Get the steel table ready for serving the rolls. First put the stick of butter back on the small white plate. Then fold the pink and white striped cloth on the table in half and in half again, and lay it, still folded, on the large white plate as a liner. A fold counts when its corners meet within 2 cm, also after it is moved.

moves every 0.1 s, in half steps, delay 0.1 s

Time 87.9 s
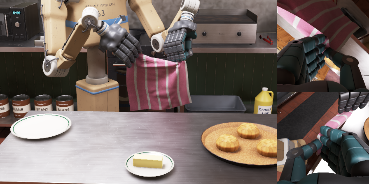C520 R490612674564572528551488415000t500483680i543503683m514503683r486503683l457503683e399623687 L544611672476581446577550541000t500516680i543496684m514496684r486496684l457496684e529612765

hold
hold
hold
hold
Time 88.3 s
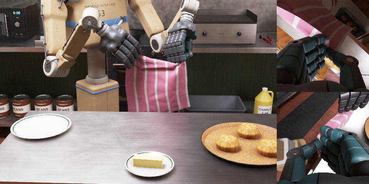C520 R490612674564572528551488415000t500483680i543503683m514503683r486503683l457503683e399624688 L544611672477581446577549541000t500516680i543496684m514496684r486496684l457496684e528612765

hold
hold
hold
hold
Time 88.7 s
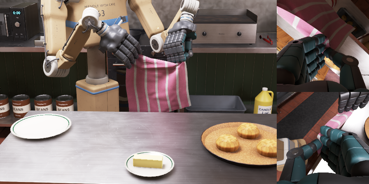C520 R490612674563572528551488415000t500483680i543503683m514503683r486503683l457503683e399624688 L544611672477581446577549541000t500516680i543496684m514496684r486496684l457496684e528612765

hold
hold
hold
hold
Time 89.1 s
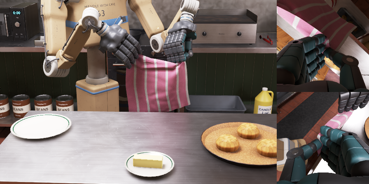C520 R490612674563572528551488415000t500483680i543503683m514503683r486503683l457503683e399624688 L544611672477581446577549541000t500516680i543496684m514496684r486496684l457496684e528612765

hold
hold
hold
hold
